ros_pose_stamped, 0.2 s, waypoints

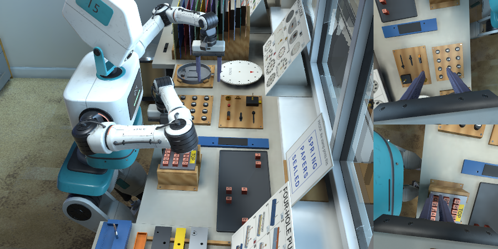R 251 -7 859, 0 -1 -100, 100 1 0, 18. L 380 319 946, 0 0 -100, -100 -2 0, 70. Base. Camera 518 -1253 1958, -12 77 -62, 99 12 -5
right_pose: {position: {x: 0.2508, y: -0.0065, z: 0.8589}, orientation: {x: 0.702, y: 0.712, z: -0.002, w: 0.002}}
right_gripper: {position: 0.0180}
left_pose: {position: {x: 0.3795, y: 0.3193, z: 0.9462}, orientation: {x: 0.713, y: -0.702, z: 0.000, w: 0.002}}
left_gripper: {position: 0.0704}
base: {forward: 0.0000, left: 0.0000, turn_left: 0.000}

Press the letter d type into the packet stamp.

right_pose: {position: {x: 0.2530, y: -0.0083, z: 0.8549}, orientation: {x: 0.705, y: 0.710, z: 0.002, w: -0.001}}
right_gripper: {position: 0.0000}
left_pose: {position: {x: 0.3791, y: 0.3191, z: 0.9464}, orientation: {x: 0.712, y: -0.702, z: -0.002, w: 0.004}}
base: {forward: -0.0006, left: 0.0000, turn_left: 0.000}
